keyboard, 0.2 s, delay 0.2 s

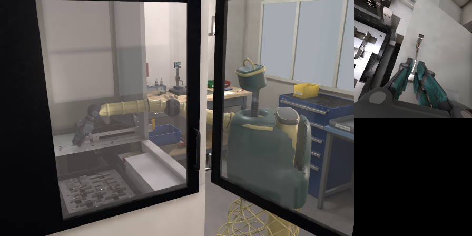R -626 719 1880, -53 84 -4, -45 -25 86, 13. Base. Camera 961, 0 29 96, 100 1 0

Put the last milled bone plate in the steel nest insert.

> d34 f8 s25 k1 l1 x13
